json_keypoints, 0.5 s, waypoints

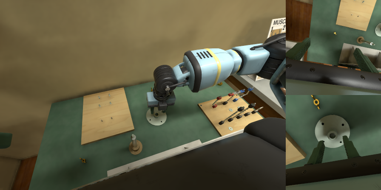R 435 -163 52, -1 0 -100, -18 -98 0, 47. L 303 222 349, 25 1 -97, 0 -100 -1, 110. Base. Head -16 52. Camera 208 -21 506, 59 -17 -79, -28 -96 0
{"right": {"points": [436.5, -162.5, 172.0, 441.4, -129.9, 51.8, 429.5, -195.6, 52.1]}, "left": {"points": [273.1, 221.6, 465.0, 303.1, 157.4, 348.4, 303.0, 287.4, 349.2]}, "base": [0.0, 0.0, 0.000], "head": [-0.280, 0.906]}

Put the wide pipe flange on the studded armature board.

{"right": {"points": [437.6, -161.4, 127.4, 443.9, -128.4, 7.5, 431.3, -194.0, 7.3]}, "left": {"points": [272.7, 221.4, 465.1, 302.7, 157.2, 348.5, 302.7, 287.2, 349.4]}, "base": [-0.1, -0.2, 0.000]}
